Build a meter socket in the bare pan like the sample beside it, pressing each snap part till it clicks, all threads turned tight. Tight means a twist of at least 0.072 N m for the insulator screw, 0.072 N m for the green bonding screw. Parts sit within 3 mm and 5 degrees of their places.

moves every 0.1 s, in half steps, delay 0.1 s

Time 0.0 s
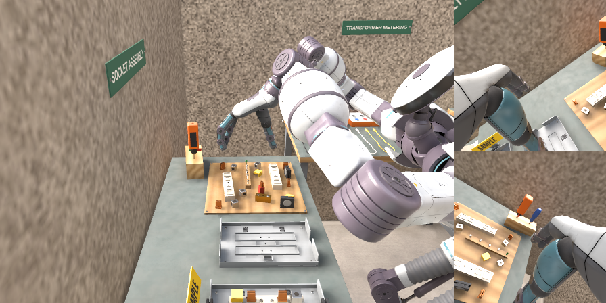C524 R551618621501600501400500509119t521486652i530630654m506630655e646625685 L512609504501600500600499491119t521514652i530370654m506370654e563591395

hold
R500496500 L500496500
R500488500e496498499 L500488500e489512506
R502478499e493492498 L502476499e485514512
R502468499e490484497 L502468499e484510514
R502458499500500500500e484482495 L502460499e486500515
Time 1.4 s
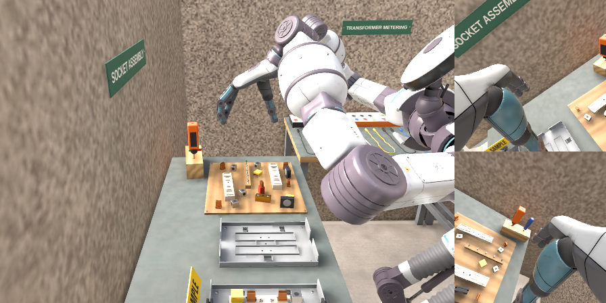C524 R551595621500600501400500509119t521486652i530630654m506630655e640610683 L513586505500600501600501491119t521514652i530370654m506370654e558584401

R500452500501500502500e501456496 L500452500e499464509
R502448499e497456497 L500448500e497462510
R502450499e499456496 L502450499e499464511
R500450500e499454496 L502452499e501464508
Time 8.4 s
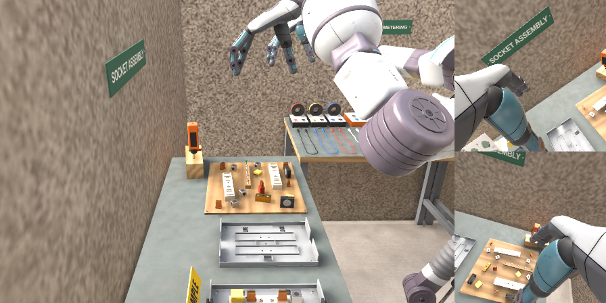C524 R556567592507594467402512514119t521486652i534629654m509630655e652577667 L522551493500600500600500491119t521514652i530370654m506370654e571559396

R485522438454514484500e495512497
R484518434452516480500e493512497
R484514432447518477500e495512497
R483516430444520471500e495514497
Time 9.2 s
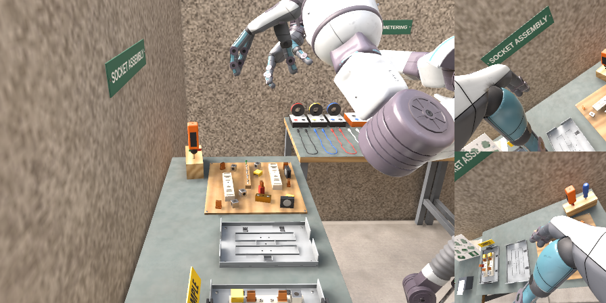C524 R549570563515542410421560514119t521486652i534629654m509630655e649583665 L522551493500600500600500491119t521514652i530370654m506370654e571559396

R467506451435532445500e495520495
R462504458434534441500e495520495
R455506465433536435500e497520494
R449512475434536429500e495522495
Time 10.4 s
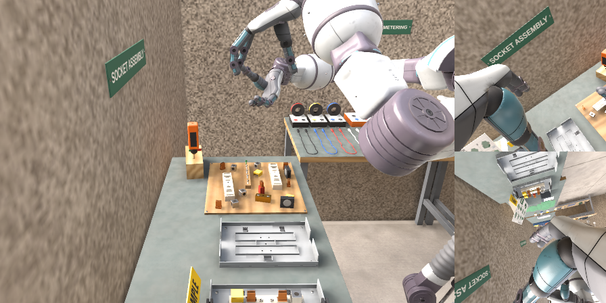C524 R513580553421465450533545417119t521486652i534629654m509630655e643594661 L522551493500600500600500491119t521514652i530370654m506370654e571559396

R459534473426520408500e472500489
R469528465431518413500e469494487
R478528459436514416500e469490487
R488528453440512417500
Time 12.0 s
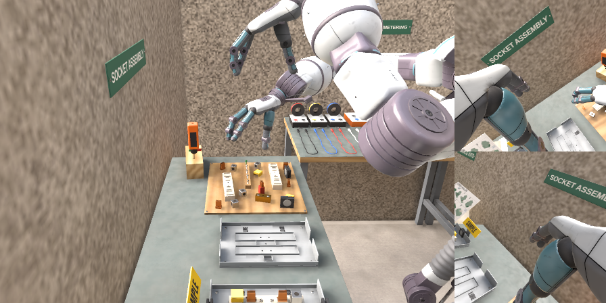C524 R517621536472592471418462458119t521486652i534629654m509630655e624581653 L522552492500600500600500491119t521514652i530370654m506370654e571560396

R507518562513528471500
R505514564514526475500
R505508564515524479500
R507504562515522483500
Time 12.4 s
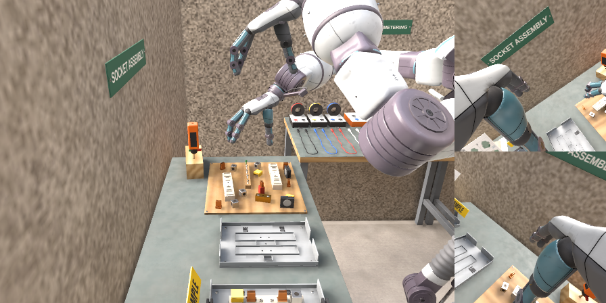C524 R519624549485597483406480472119t521486652i534629654m509630655e625578654 L522552493500600500600500491119t521514652i530370654m506370654e571560396

R509502559516520485500
R508500553514520485500
R509500549512518488500
R509500541510514490500e505498503
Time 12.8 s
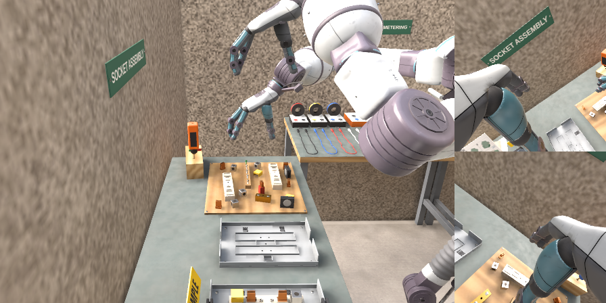C524 R521624559492599492402491483119t521486652i534629654m509630655e626576655 L522552493500600500600500491119t521514652i530370654m506370654e571560396

R509498537508512490500
R508498531506510491500
R507498525507510493500
R505500517505508495500
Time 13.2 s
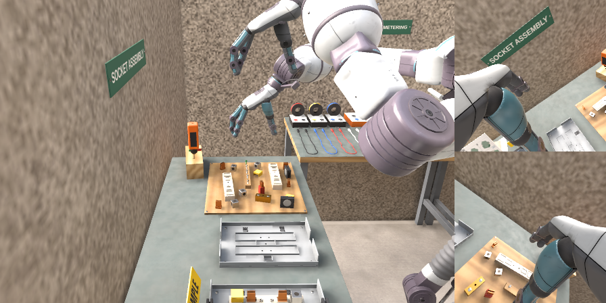C524 R523624567498600498400498490119t521486652i534629654m509630655e627575656 L522552493500600500600500491119t521514652i530370654m506370654e571560396

R504498511
hold
hold
hold
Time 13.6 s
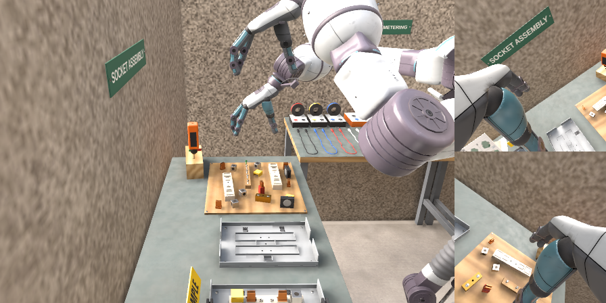C524 R523624569500600500400500493119t521486652i534629654m509630655e628574656 L522552492500600500600500491119t521514652i530370654m506370654e571560396

R484500503t500502501i500495501m500498500 L517500460500504502500e532478441
R468500504t500505501i500491501m500494500 L534500419499508506500e567462388
R460500503t500509502i500489501m500491500 L546496386501510508500e587474364
R461496497t500511501i500489500m500489500 L550498381501512508500e584504381
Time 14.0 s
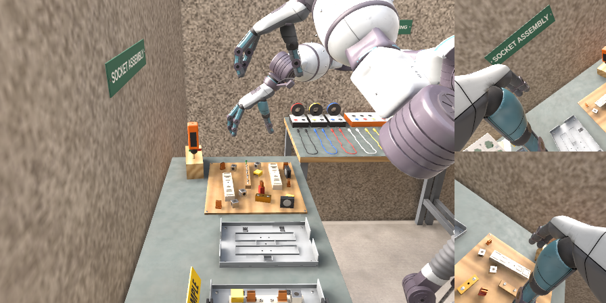C524 R518624570500600499400500493112t521490653i534620655m509625654e625574654 L527551481497600499599503486119t522514652i530370654m506370654e581555380

R460502503t500511501i500490500m500489500 L548504384501512506500e584524391
R456502506500502502500t500508500i500490500m500489500 L544508393499512506500e589530397
R459508509i500490500m500489500 L542520397501510506500e600532399
R463512507500500502500t500502498i500489500m500489500 L543538399499510506500e605546404
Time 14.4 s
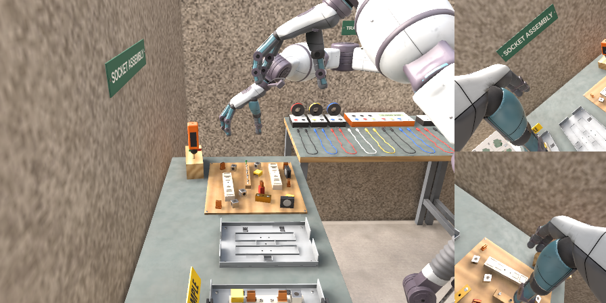C524 R511624570500600500400499494088t522502655i534609655m509613654e622574652 L535553461492600500597508479119t522514652i530370654m506370654e594558364

R466516502t500505499i500489500m500489500 L541556403499510506500
R468520502t500508500i500489500m500489500 L537572414499512506500
R470528503500500502500t500510500i500495500m500489500 L530588428501512506500
R474534505t500511500i500495500m500495500 L524598441501512506500
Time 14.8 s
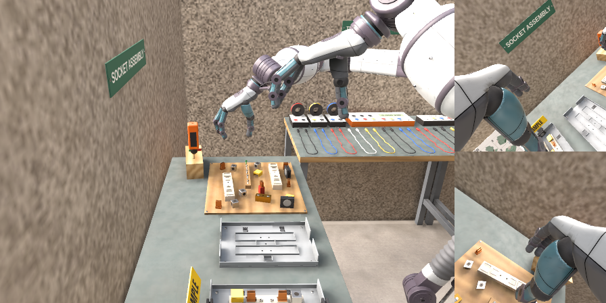C524 R504628571499600500400499493069t522508653i534596655m509599655e618576649 L542564443487599500595513472119t521514652i530370654m506370654e617567346

R478536504500500502500t500511500i500496500m501495500 L520604452499510508500
R482538503t500511500m501496500 L517608458499510508500
R486538502t500503500i500497500 L516612465501512508500
R488540502500502502500t501516497i499490498m499489497 L513614471501512506500
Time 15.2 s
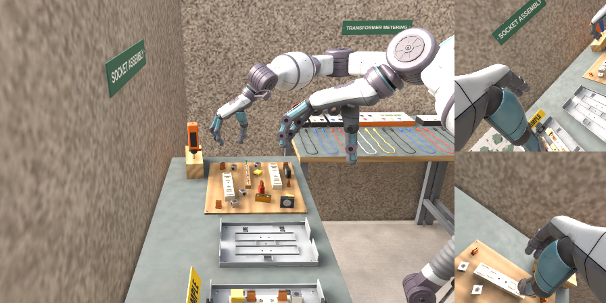C524 R500635572498600500400498493050t522521653i534591655m509592655e616579648 L546585433481598501592518464119t522514652i530370654m506370654e642570334

R490542500t500501500i500500499m499500500 L510616478501512506500
R492542499500500502500t500502500i500501500m500501500 L507618481501510508500
R494542501t499496501i501506501m500505502 L505620485501510508500
R496542501500500502500e500512498 L506618487499510508500
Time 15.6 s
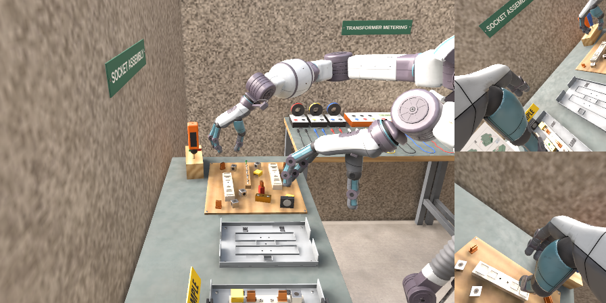C524 R498644572497600500400497494045t522525653i534590654m509590654e615584646 L548611428476597504587523457119t521514652i530370654m506370654e661566329

R496540501i500501500m500501500 L504618491499512508500
R496542501 L503618491499512508500
R498542500 L501618494501512508500
R498542502500500502500 L501612496501510506500
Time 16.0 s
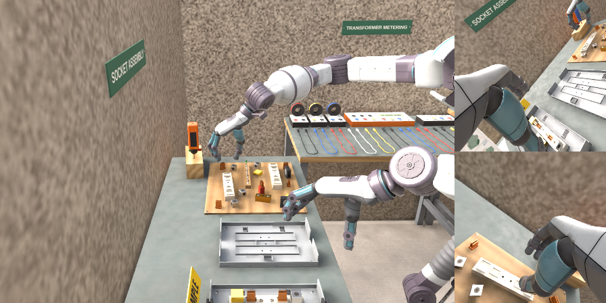C524 R498651572497600500400497494046t521525653i534591654m509591654e615586646 L549632427472596505583527450119t521514652i530370654m506370654e664566329

R500538500 L502598500501506504500
R500534500 L500580500
R500524500 L500568502
R500514500 L500558500
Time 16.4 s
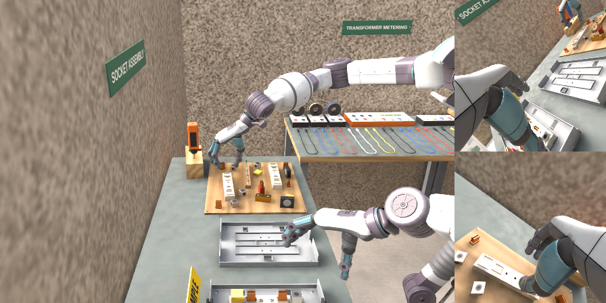C524 R497659572496600500400496494046t521525653i534591654m509591654e615591645 L549652427469595507580529447119t521514652i530370654m506370654e661571329

L502536500
hold
L500500498
L500500500
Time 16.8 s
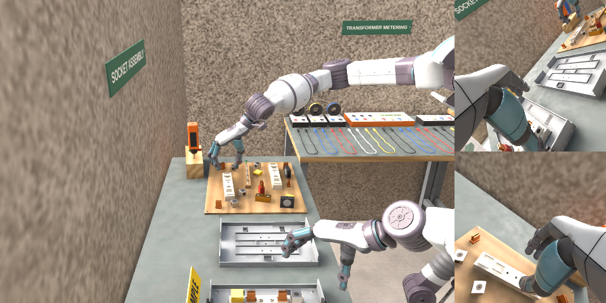C524 R497660572496600500400496494046t521525653i534591654m509591654e615591645 L549657427469595507580529448119t521514652i530370654m506370654e659573330

hold
hold
R502522489e497504494
R507546481500498500500e494514491
R507564481
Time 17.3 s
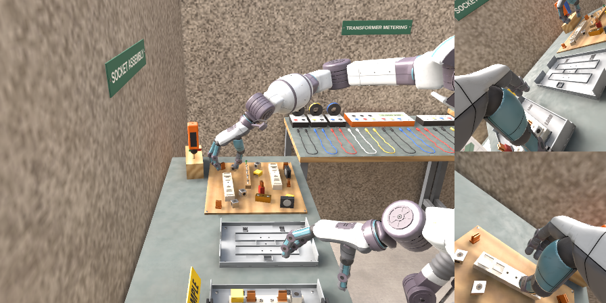C524 R498661572496600500400496494046t521525653i534591654m509591654e615591645 L549657427470595507580529448119t522514652i530370654m506370654e659573330

R503566491
R500554498
R500544502
R500532500
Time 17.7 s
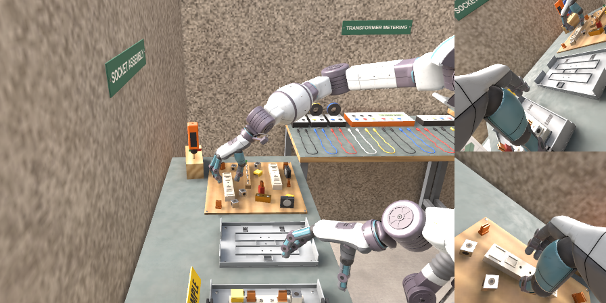C524 R498673569496600500400496493046t521525653i534591654m509591654e614597642 L549657427470595507580529448119t521514652i530370654m506370654e659573330

R500526500
R500516500
R500510500
R500504500
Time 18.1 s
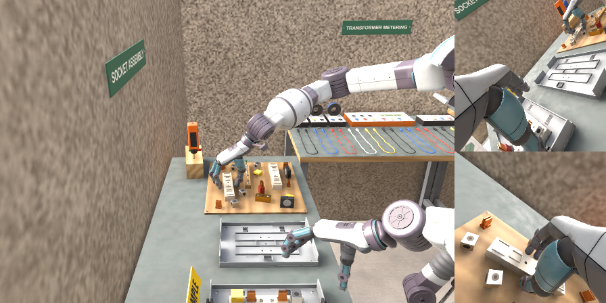C524 R498679569496600500400496493046t521525653i534591654m509591654e614600641 L549657427470595507580529448119t521514652i530370654m506370654e659573330

hold
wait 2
Rt500504500i500497500m500497500
Rt500505500i500495500m500496500
Rt500505500m500496500
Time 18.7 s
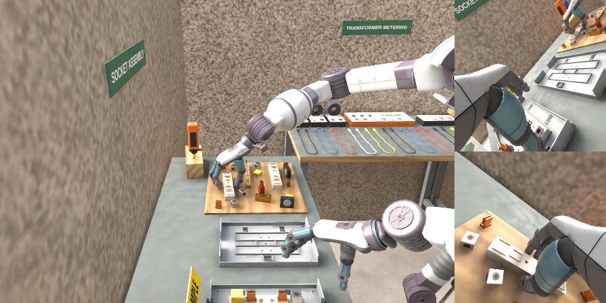C524 R498679569496600500400496493043t521526653i534590654m509590654e614600641 L549657427470595507580529448119t521514652i530370654m506370654e659573330

Rt500504500i500495500m500496500
Rt500504500i500495500m500496500
Rt500504500m500496500
Rt500499500i500501500m500496500
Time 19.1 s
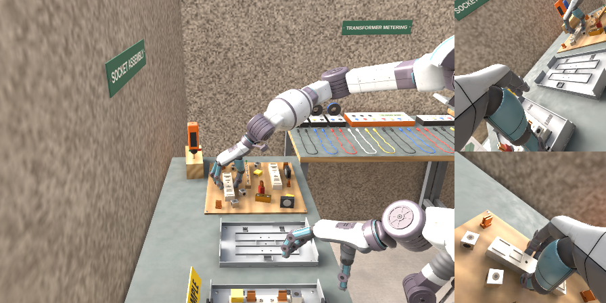C524 R498679569496600500400496493034t521530653i534585655m509586654e614600641 L549657427470595507580529448119t521514652i530370654m506370654e659573330

Rt500504499i500497499m500499499
Rt501513497i499493498m500495498
Rt502522494i499488497m500491496
R502488500500496500500t502523494i498488497m500490497
R502466498500490500500e499474508
R503446485500480500500m499490497
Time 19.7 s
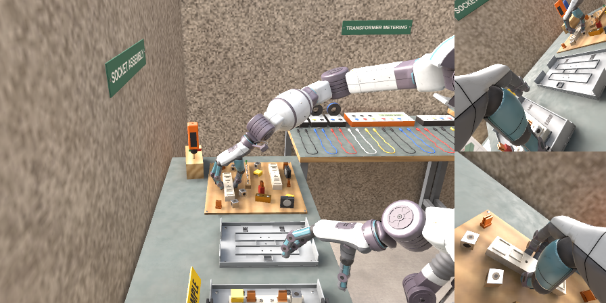C524 R499679569496600500400496492031t522533653i534584654m509584654e614600641 L549657427470595507580529448119t521514652i530370654m506370654e659573330

R512438463500470500500t502522494i499488497
R522452443500464498500
R526468430500460498500
R529484424500460498500e484486491
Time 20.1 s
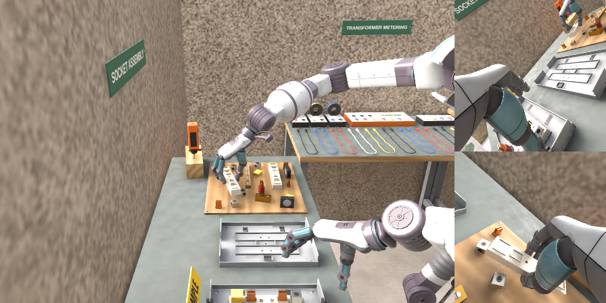C524 R501669563496600500403496474030t521533653i534583654m509584654e614593643 L549657427470595507580529448119t522514652i530370654m506370654e659573330

R531494421498460500500e481490487
R531498421498460500500e479494484
R529498422498460500500e476496480
R528498420500460498500
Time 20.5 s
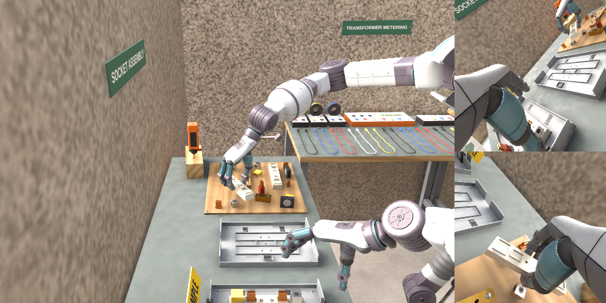C524 R507667546496600498416496446030t521533653i534583654m509584654e609591640 L549657427470595507580529448119t521514652i530370654m506370654e659573330

R528496420500460498500
R530498419500460498500
R531498421498460500500
R531498421498460500500e469504465
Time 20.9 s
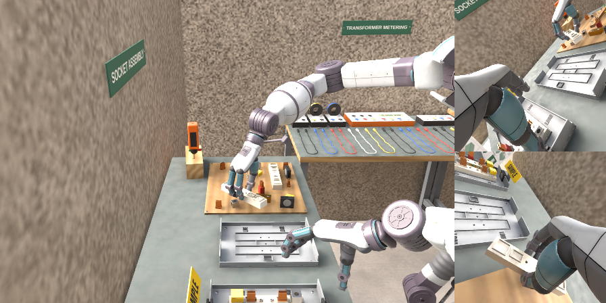C524 R513667530498600498434497425030t521533653i534583654m509584654e603592634 L549657427470595507580529448119t521514652i530370654m506370654e659573330

R529498422500460498500e467504461
R529498422500460498500e466508455
R531500421500460498500e467514453
R529498422500460500500e467514451
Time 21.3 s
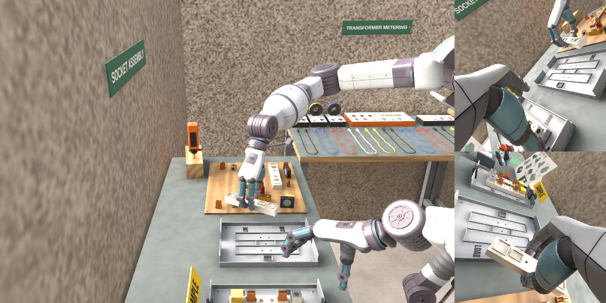C524 R519667514499600497458497409030t521533653i534583654m509584654e597594625 L549657427470595507580529448119t521514652i530370654m506370654e659573330

R529498422500460500500e466516447
R531508423500460498500e468522445
R528516428500460498500e469526441
R520532443500466500500e476530447
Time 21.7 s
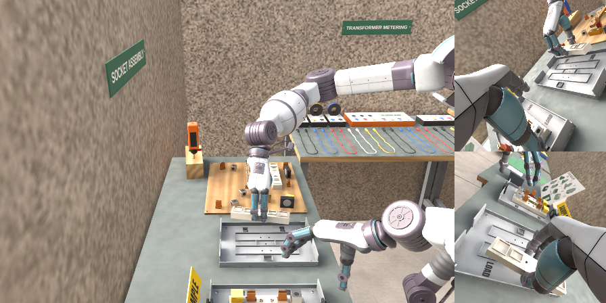C524 R525668499500600497484497401030t521533653i534583654m509584654e590598614 L549657427470595507580529448119t521514652i530370654m506370654e659573330

R510542468498476500500e487532462
R504536489498486500500
R502522500
R502508500500498500500
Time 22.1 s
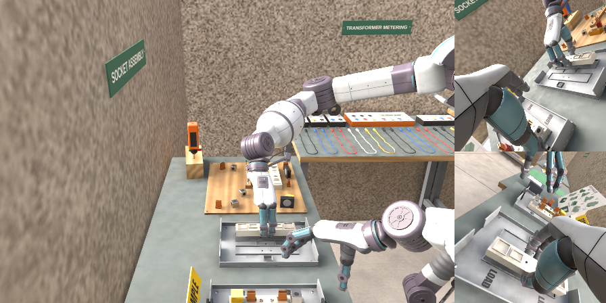C524 R527675493501600496499496400030t521533653i534583654m509584654e589602609 L549657427470595507580529448119t521514652i530370654m506370654e659573330

R500502500
hold
hold
hold
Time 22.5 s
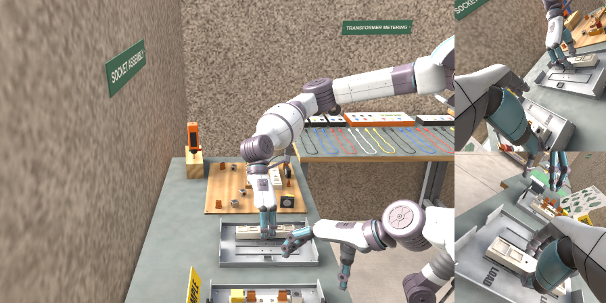C524 R527677493501600496500496400030t521533653i534583654m509584654e589603608 L549657427470595507580529448119t521514652i530370654m506370654e659573330

hold
R500500502
R498502502500502502500
R498504502
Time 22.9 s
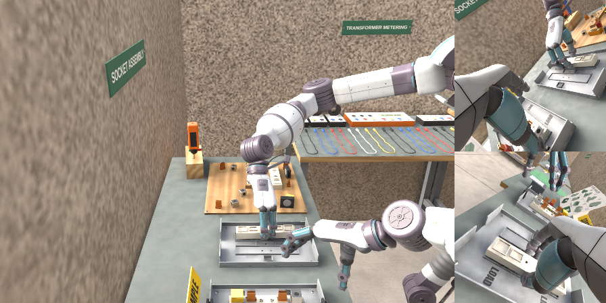C524 R527677493500600496500496400030t521533653i534583654m509584654e589603609 L549657427470595507580529448119t521514652i530370654m506370654e659573330

R500504500
R502506500
R500506500
R500504500
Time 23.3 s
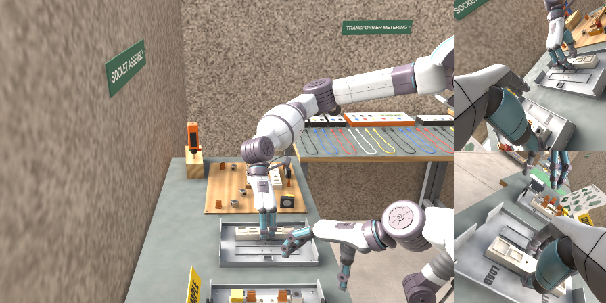C524 R527679493500600496499496400030t521533653i534583654m509584654e589604609 L549657427470595507580529448119t522514652i530370654m506370654e659573330

R500504500
hold
hold
hold
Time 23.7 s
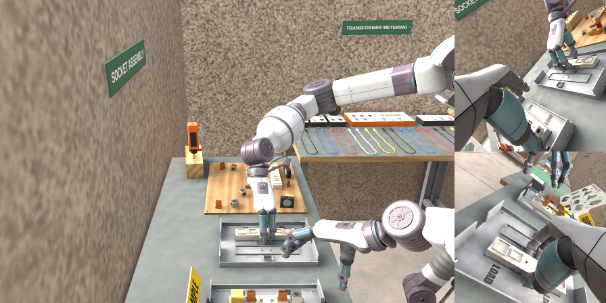C524 R527679493500600496499496400031t521532653i534583654m509584654e589605608 L549657427470595507580529448119t521514652i530370654m506370654e659573330

R500500500t501511498i499494499m500495499
Rt500499500i500499500m500499500
Ri500501500m500501500
hold
Rt500500499i500501500m500501500
Ri500501500m500501500
Rt500495500i500505500m500505500
Ri500506500m500506500
Ri500504500m500504500
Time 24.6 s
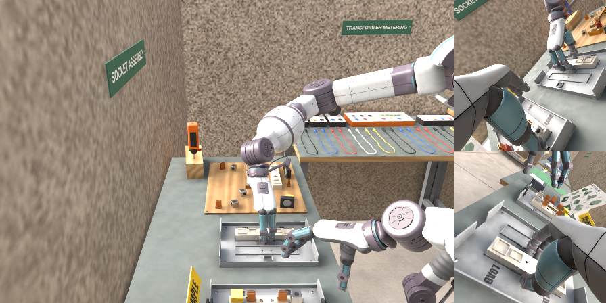C524 R527679493500600496499496400037t521529653i534586655m509586654e589605608 L549657427470595507580529448119t521514652i530370654m506370654e659573330

hold
R500498500
hold
R500492500
R500484500
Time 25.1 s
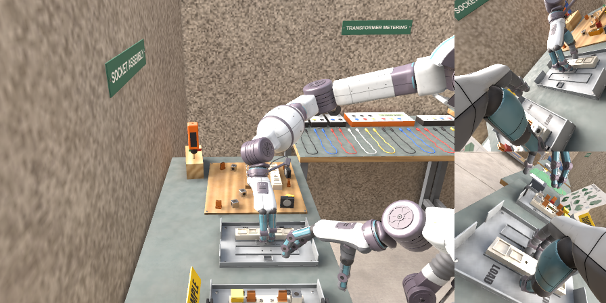C524 R527679493500600496500496400045t521525653i534590655m509590654e589605608 L549657427470595507580529448119t522514652i530370654m506370654e659573330

R500472500
R500462500
R500454500e493468507
R500450500e493466507
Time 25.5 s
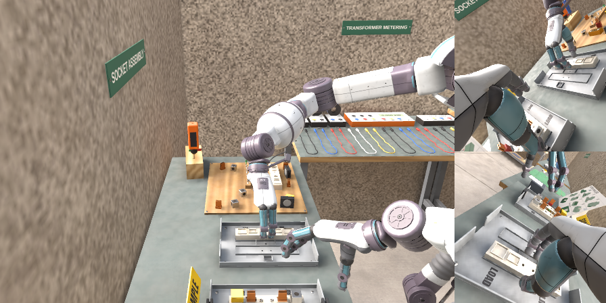C524 R527673493500600496499496400045t521525653i534590655m509590654e588601610 L549657427470595507580529448119t522514652i530370654m506370654e659573330

R502456500502500500500
R502472500
R500488500
R498496500
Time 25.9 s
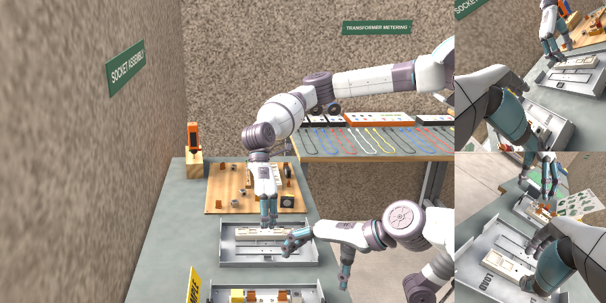C524 R527666493500600497500497400045t521525653i534590655m509590654e588597610 L549657427470595507580529448119t521514652i530370654m506370654e659573330

hold
hold
hold
R509482525500514500500t500503500i500498500m500498500
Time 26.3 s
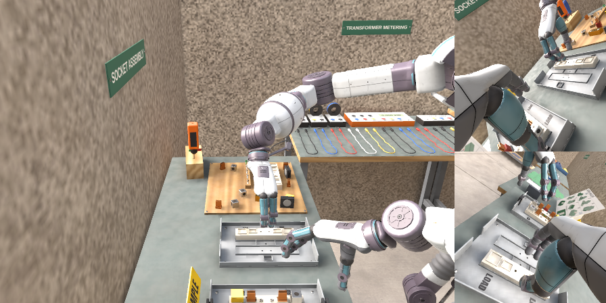C524 R527666493500600497499497400045t521525653i534590655m509590654e588597610 L549657427470595507580529448119t522514652i530370654m506370654e659573330

R518468554500528500500t500506500i500495500m500495500
R525470583500536500500
R534490596500538500500t500504500i500495500m500495500e562472595
R535502601500540498500t500504500i500495500m500495500e570476593
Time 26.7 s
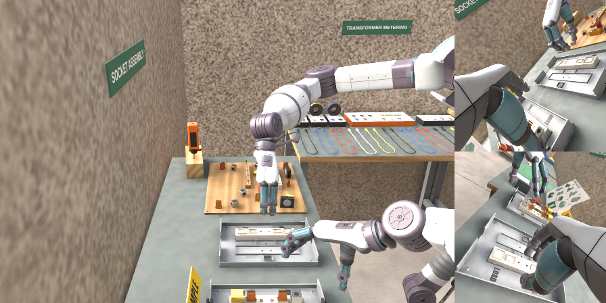C524 R530661504499600498481497402035t521531653i534586655m509586654e593593621 L549657427470595507580529448119t521514652i530370654m506370654e659573330

R532500600500540498500e573476588
R532500598500538498500t500501500i499499500m500499500
R532502598502538500500t501509498i499495499m500496499
R532500600502538500500t500501500i500499500m500499500
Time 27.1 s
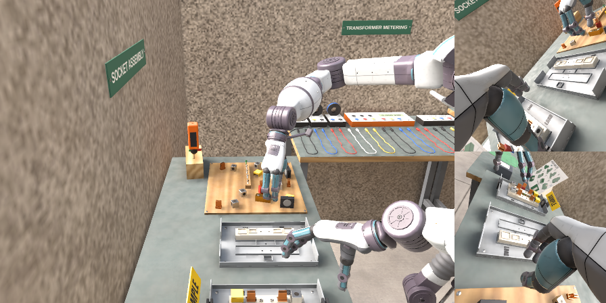C524 R538661526499600498452498412027t522534653i533582655m509582654e612588643 L549657427470595507580529448119t521514652i530370654m506370654e659573330

R532500600502540498500t500505499i500496499m500497499
R532500600502540498500t499497501i500502500m500501500e584486562
R532502598502538500500e583484556
R532500598502538500500i500502501
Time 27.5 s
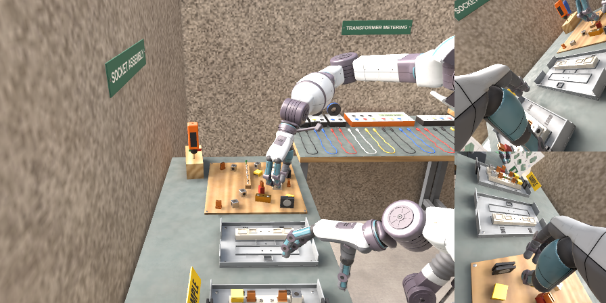C524 R544661546499600499430499428024t521536653i533581654m509581654e629586655 L549657427469595507580529448119t521514652i530370654m506370654e659573330

R532502598502538498500m500501501
R532500600502540498500
R532502600502540500500
R532500600502540500500
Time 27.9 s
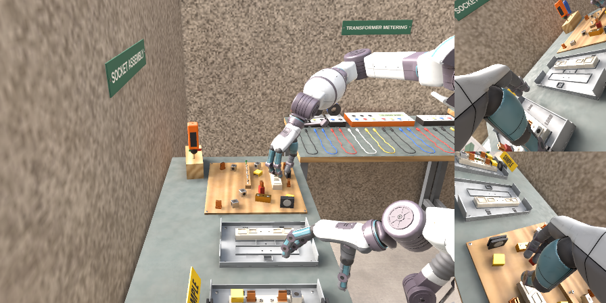C524 R551661566500600500413499450026t521535653i533581655m509582655e647584664 L549657427470595507580529448119t521514652i530370654m506370654e659573330

R532500598502538500500e583478530
R532500598502538498500
R532502596502538498500
R527516581502534498500
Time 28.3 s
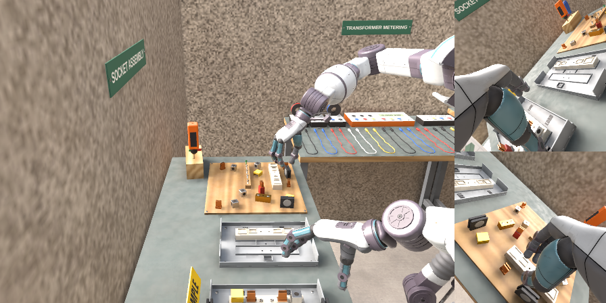C524 R557661586501600500403501475026t521535653i533581655m509582655e663580670 L549657427470595507580529448119t522514652i530370654m506370654e659572330

R519524562502526500500
R510522535500516500500
R505514517500510500500
hold
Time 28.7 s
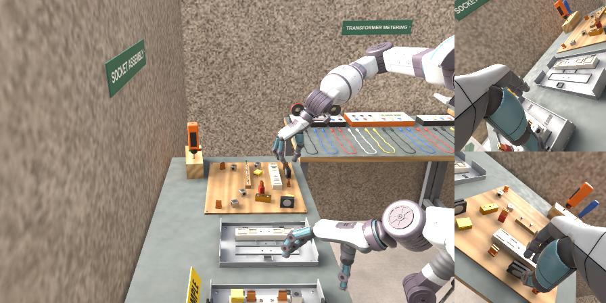C524 R560665594501600500401501488026t521535653i533581655m509582655e669580671 L549657427470595507580529448119t522514652i530370654m506370654e659573330

R500502502
hold
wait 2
R496514491
R495528483
